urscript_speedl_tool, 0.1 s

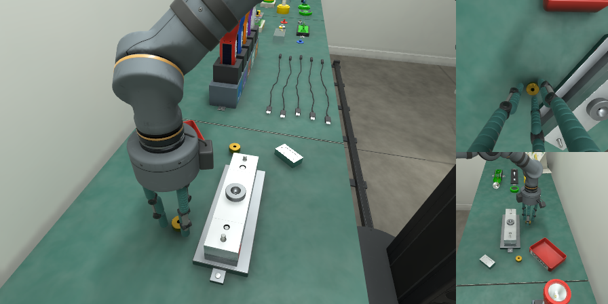R -87 434 295, 0 100 0, 40 0 92, 40. Camera 462, 1 66 75, 100 -2 0

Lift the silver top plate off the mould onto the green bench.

speedl(in_tool([-0.060, 0.059, -0.172, 0.01, 0.01, 0.81]), a=5)
rq_move(148)
